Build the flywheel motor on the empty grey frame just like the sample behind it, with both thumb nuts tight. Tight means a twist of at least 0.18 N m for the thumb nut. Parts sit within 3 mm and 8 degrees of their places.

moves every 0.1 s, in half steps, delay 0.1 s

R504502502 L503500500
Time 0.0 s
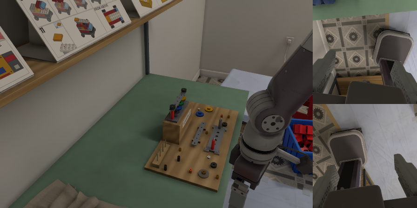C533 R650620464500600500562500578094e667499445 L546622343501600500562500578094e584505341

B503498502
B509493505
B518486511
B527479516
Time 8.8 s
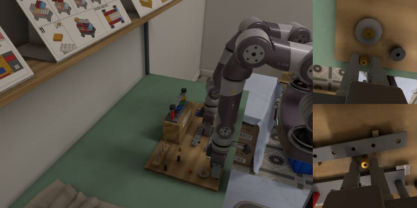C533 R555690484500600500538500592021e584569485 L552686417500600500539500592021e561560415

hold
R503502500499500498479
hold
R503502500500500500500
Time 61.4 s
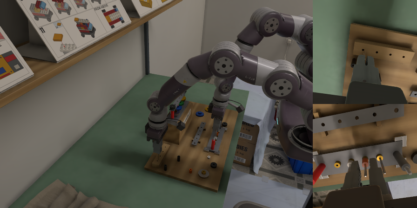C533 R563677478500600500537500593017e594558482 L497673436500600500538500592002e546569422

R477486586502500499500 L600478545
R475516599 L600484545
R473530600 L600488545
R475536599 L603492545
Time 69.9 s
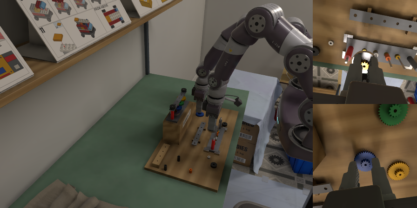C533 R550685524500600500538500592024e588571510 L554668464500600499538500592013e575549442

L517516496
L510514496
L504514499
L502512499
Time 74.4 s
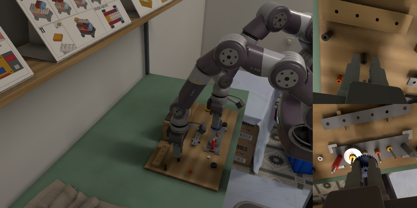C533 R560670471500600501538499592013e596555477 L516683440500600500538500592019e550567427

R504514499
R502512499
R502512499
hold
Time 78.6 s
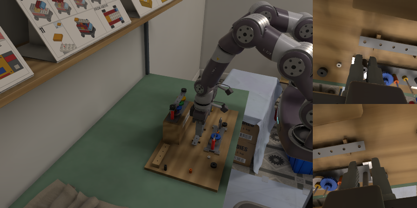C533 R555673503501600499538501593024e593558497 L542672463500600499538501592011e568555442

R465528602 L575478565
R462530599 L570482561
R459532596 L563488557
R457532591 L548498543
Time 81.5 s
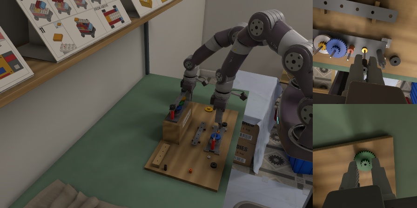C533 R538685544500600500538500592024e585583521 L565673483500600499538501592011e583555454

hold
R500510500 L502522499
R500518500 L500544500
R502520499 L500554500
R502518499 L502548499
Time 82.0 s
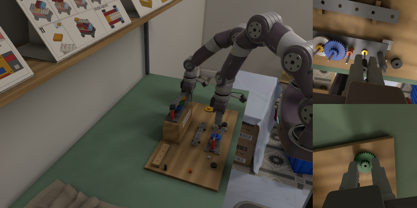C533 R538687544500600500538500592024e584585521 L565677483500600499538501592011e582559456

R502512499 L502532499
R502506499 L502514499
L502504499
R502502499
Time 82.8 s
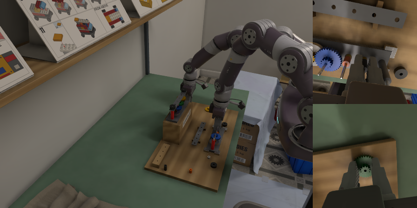C533 R538690544500600500538500592014e584587521 L565684483500600499538501592011e580564459

hold
hold
hold
R502498496 L502498499
R509486486 L502480499
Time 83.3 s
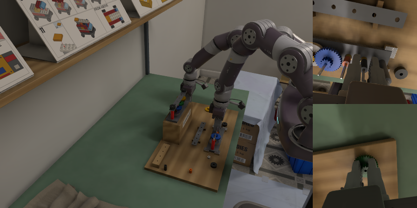C533 R538690544500600500538500592013e584587521 L565684483500600499538501592017e580564459

R519474473 L499458496
R533466450 L491438481
R543466428 L480430462500500500504
R547468414 L463446439
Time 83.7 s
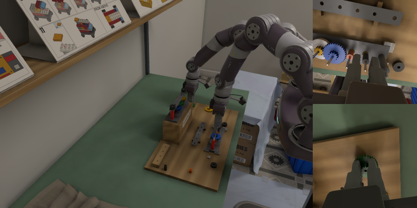C533 R541685539500600500538500592013e586579518 L564676482500600499538501592017e581557455

R546470410 L452470420
R542472408 L445490413
R539474405 L445502410
R535474403 L445514410
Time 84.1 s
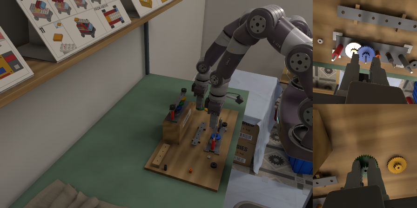C533 R550678521500600501538499592013e590566507 L554668467500600500538500592021e577550443

R532474403 L445520410
R526476403 L445526410
R522478401 L445530413
R516480403 L446534414
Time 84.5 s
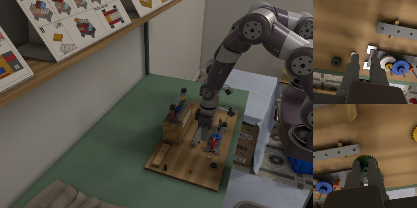C533 R556673503500600501538499592013e594557495 L544670451501600500538500592021e567551433

R513482412 L448536416
R510486430 L452540420
R508490451 L455542428
R502496475 L467538447
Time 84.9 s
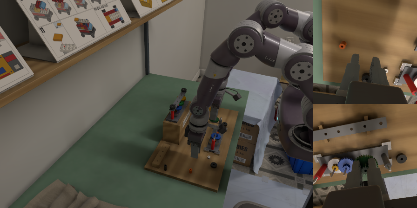C533 R560668483500600501538499592013e597553484 L532678432501600500538499592021e557557423

R501500492 L481530466
L491518484
L498508494
hold
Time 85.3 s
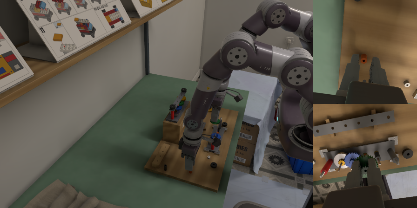C533 R560668480500600500538500592013e597553483 L527684424501600500539500592021e551563418

hold
R510510494
R519516489
R521518490
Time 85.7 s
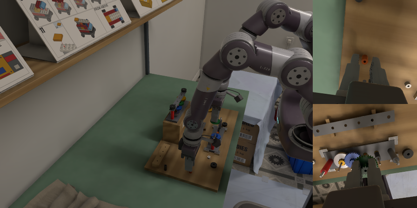C533 R560668479500600500538500592013e597553482 L527684424500600500538500592021e551563418

R515516492
R510516496
R504514499
R502512499
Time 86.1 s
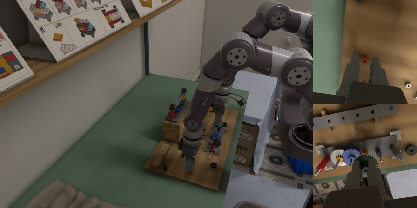C533 R563672478500600500538500592013e597554481 L527684424500600500538500592021e551563418

R502512499
hold
hold
hold
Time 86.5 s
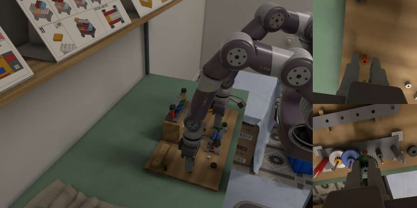C533 R563674477500600500538500592013e596556481 L527685424500600500538500592021e551563418

hold
R500514500 L501510502
R500528500 L501518502
R501534502 L503522500
R501532502 L503520500
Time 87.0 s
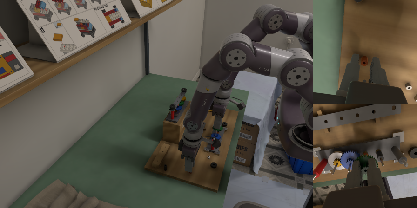C533 R563676477501600500538500592013e595558481 L527686424500600500538500592021e551564418

R503522500 L502516499
R502512499 L500508500
hold
hold
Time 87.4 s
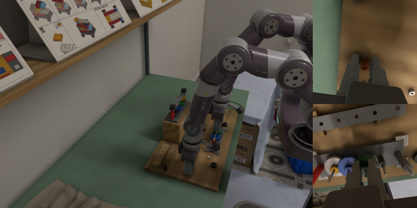C533 R563681477500600500538500592013e593561481 L527689424500600500538500592021e549567418

R503502500500500500510 L503502500500500500479
R503502500500500500506
hold
hold
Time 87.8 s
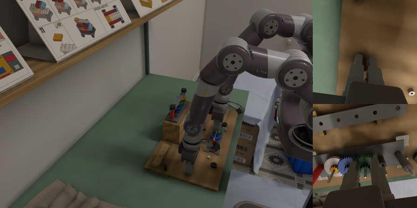C533 R563681477500600500538500592019e593561481 L527689424500600500538500592010e549567418

R501496502 L501498502
R501478502 L509484511
R502456509 L518468524
R503446537 L531456545
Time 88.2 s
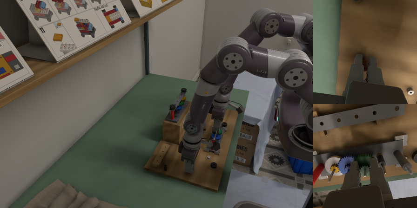C533 R563679478500600500538500593019e593560481 L527688425501600500538500592010e550566419

R504450571500500500505 L545450564
R502474597 L554450575
R503500606 L557452578
R501520608 L557456578
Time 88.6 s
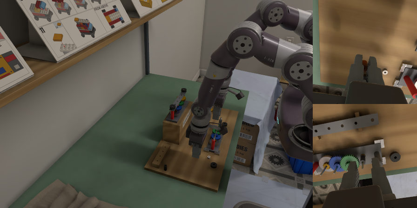C533 R564670490500600499538500593024e598552489 L536678437499600499538501592010e559556427

R501532608 L557460580
R503540609 L558464582
R503544606 L560468583
R503544601 L558480582
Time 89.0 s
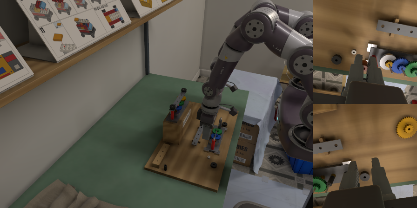C533 R564675513501600499538501593024e596557504 L547669453499600499538501592010e571549436

R502544591 L554492575
R502536572 L540510552
R501526550 L523524530
R501516526 L511522512
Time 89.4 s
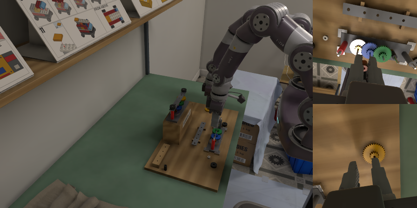C533 R564683531501600499538501593024e595566516 L558666468500600499538501592010e579549443

hold
R500502500
L502500499
L502502499
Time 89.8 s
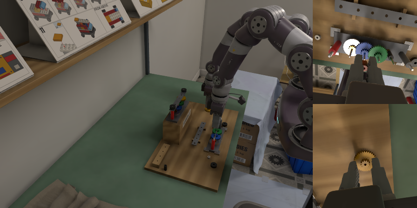C533 R564685534500600500538500593024e594568518 L559669470500600499538501592010e579550445

L504510499
L506520498
L504520499
L502514499
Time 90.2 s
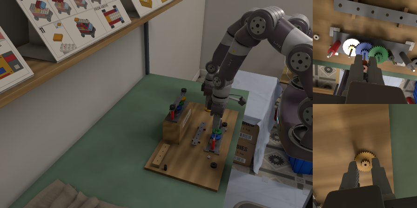C533 R564685534500600500538500593024e594568518 L559671469500600499538501592010e579552446

L502512499
L502512499
L502510499
hold
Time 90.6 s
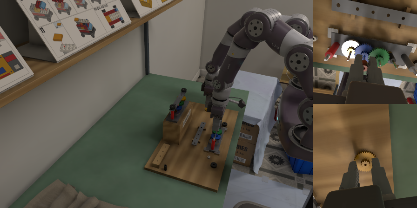C533 R564685534500600500538500593024e594568518 L559673470500600499538501592010e578554447

hold
hold
R502510499
R502518499 L502504499
R502520499 L502520499
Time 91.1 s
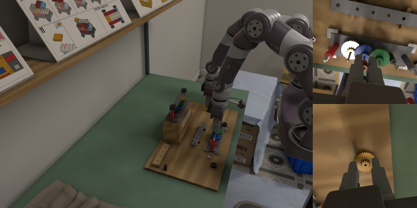C533 R564686534500600500538500593024e594568518 L559674469500600499538501592010e578554448

R502516499 L502534499
R502512499 L500528500
R500508500 L500514500501500502500
hold
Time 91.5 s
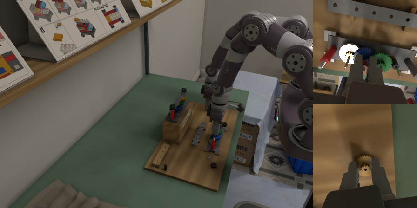C533 R564689534501600500538500593024e593571519 L559679470500600499538501592010e576558449

hold
hold
R502502499501500502476 L502502499500500500510
L502502499500500500507
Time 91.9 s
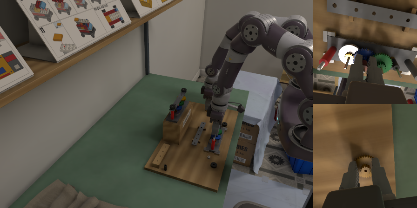C533 R564689535500600500538500593024e593571519 L559679469500600499538501592010e576558450

hold
L500502500
R500496497 L500498500
R501480489 L500478497
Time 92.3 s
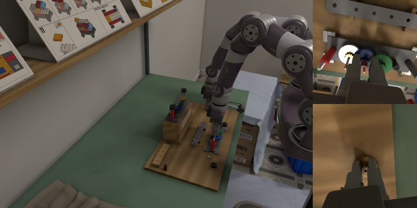C533 R564690534500600500538500593013e593571519 L559679469500600499538501592017e576558450

R502460475 L496458493
R502448448 L469452474
R500444421 L439462452500500500504
R498446403499500498500 L420484439
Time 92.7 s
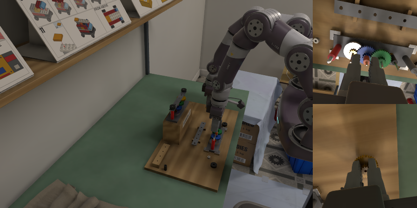C533 R564682529499600501538500593013e595564514 L557672468500600500538500592017e577552445

R498452398 L414502435
R500460397 L412514433
R500466397 L412520433
R500472397 L411524434
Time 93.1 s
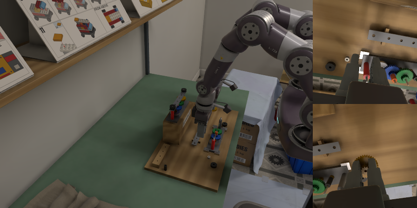C533 R563671509500600501538499592013e598555500 L539671455501600500538500592021e566553435

R498478401 L412526433
R501494422 L412530433
R502506448 L414532435
R500508473 L416532438
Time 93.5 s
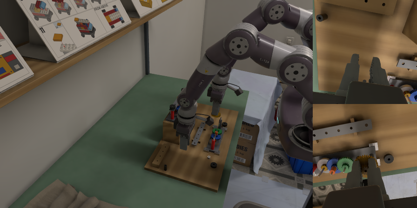C533 R563667490500600501538499593013e599551488 L521676441501600500538499592021e555560427

L423530442
L441526453
L458518467
L478510484
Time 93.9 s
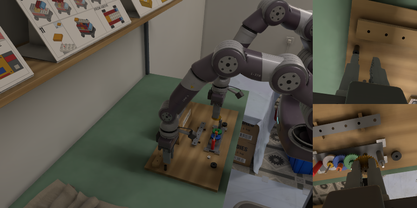C533 R562668486500600500538500592013e599551487 L505681429501600500538499592021e546570419

L493504495
R503502500
hold
hold
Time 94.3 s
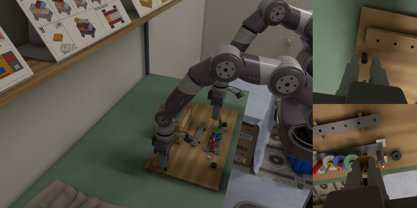C533 R562668486500600500538500592013e599551487 L502682427500600500538500592021e545572418

hold
hold
L501500502
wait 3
R512510495
R518516490
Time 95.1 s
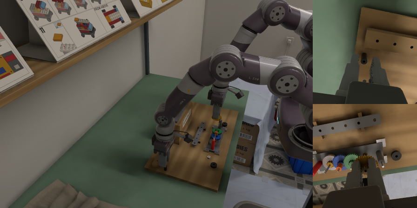C533 R563668486500600500538500592013e599551487 L502682427500600500538500592021e545572418

R519518489
R515516492
R510516496
R504514499
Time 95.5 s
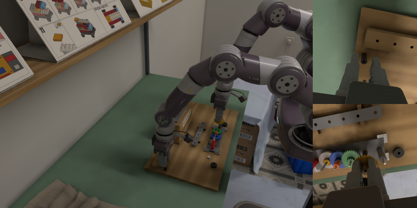C533 R566671484500600500538500592013e599553485 L502682427500600500538500592021e545572418

R503512500
R503512500
hold
hold
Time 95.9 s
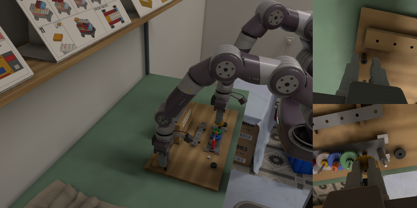C533 R566674484500600500538500592013e597554485 L502682427500600500538500592021e545572418

hold
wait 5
L503510500
R501504502 L503520500
R501520502 L502526499
